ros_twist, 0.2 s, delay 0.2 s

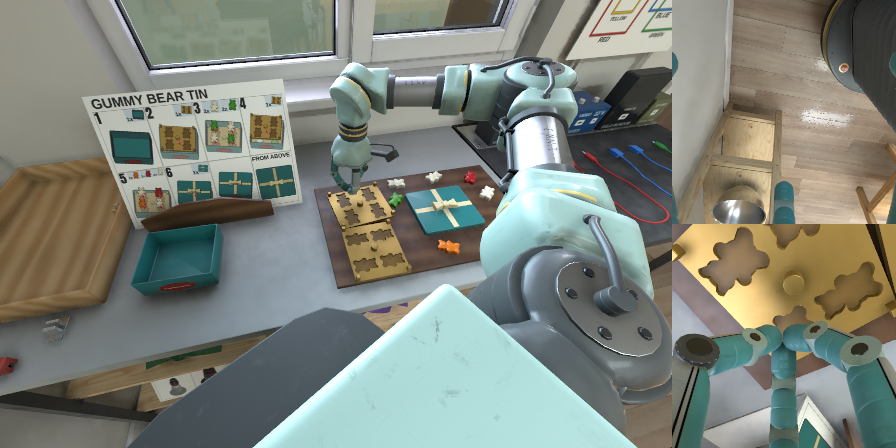R 464 -380 65, 0 0 -100, -10 99 0, 1, tips 0 -11 145, 8 3 145, -6 3 145. L 223 430 169, 0 0 -100, 30 -95 0, 142, tips 0 82 147, 71 -41 147, -71 -41 147. Base. Head -37 50. Camera 85 -46 526, 51 -39 -77, -61 -80 0

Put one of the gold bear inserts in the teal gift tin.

right_twist: {linear: {x: -0.076, y: -0.044, z: -0.010}, angular: {x: 0.00, y: 0.00, z: 0.13}}
right_gripper: {position: 0.028}
right_thumb: {thumb_x: 0.000, thumb_y: 0.000, thumb_z: 0.000}
right_index: {index_x: 0.000, index_y: 0.000, index_z: 0.000}
right_middle: {middle_x: 0.000, middle_y: 0.000, middle_z: 0.000}
left_twist: {linear: {x: -0.002, y: -0.001, z: 0.001}, angular: {x: 0.00, y: 0.00, z: 0.00}}
left_gripper: {position: 0.142}
left_thumb: {thumb_x: 0.000, thumb_y: 0.000, thumb_z: 0.000}
left_index: {index_x: 0.000, index_y: 0.000, index_z: 0.000}
left_middle: {middle_x: 0.000, middle_y: 0.000, middle_z: 0.000}
cmd_vel: {linear: {x: 0.000, y: 0.000}, angular: {z: 0.00}}
head: {pan: 0.00, tilt: 0.00}
